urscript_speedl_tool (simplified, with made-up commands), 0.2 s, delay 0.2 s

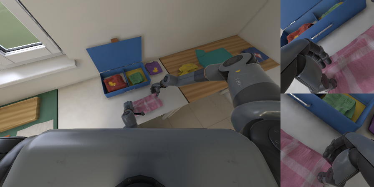R 128 738 376, -5 92 -40, -50 32 81, 36, tips 17 21 124, 26 73 124, 6 73 125, -15 73 121. L -71 743 242, 8 99 8, 32 5 -95, 36, tips 17 -21 124, 26 -73 124, 6 -73 125, -15 -73 121. Base. Head 0 63. Camera 779, 0 89 45, 100 0 0

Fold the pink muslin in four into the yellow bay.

right: speedl(in_tool([0.006, 0.022, -0.050, -0.14, -0.01, 0.00]), a=5)
right: rq_move(158)
right: set_thumb([0.000, 0.000, 0.000])
right: set_index([0.000, 0.000, 0.000])
right: set_middle([0.000, 0.000, 0.000])
right: set_ring([0.000, 0.000, 0.000])
left: speedl(in_tool([-0.001, -0.049, -0.042, 0.00, 0.00, 0.00]), a=5)
left: rq_move(161)
left: set_thumb([0.000, 0.000, 0.000])
left: set_index([0.000, 0.000, 0.000])
left: set_middle([0.000, 0.000, 0.000])
left: set_ring([0.000, 0.000, 0.000])
set_base([0.000, 0.000, 0.00])
set_head([0.00, 0.00])
